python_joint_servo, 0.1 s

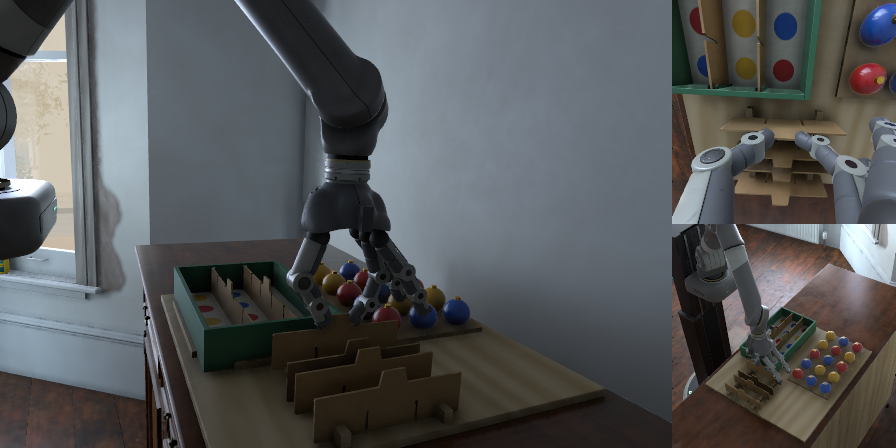R joints 25 33 -2 106 -11 48 -42, 533 -243 1049, 0 0 -100, 100 1 0, 25, tips 0 -25 175, 30 113 166, 0 24 178, -30 113 166. Torso joints 904. Base. Camera 261 -821 1277, 40 90 -17, 91 -40 5
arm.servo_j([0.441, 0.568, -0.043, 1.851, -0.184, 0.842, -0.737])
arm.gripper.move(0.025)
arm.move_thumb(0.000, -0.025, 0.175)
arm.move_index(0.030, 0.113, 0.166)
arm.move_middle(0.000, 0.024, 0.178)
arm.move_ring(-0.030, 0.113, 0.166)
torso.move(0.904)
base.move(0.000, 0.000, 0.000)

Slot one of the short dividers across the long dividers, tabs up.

arm.servo_j([0.438, 0.519, -0.047, 1.839, -0.207, 0.916, -0.757])
arm.gripper.move(0.010)
arm.move_thumb(0.000, -0.017, 0.173)
arm.move_index(0.030, 0.105, 0.171)
arm.move_middle(0.000, 0.012, 0.174)
arm.move_ring(-0.030, 0.105, 0.171)
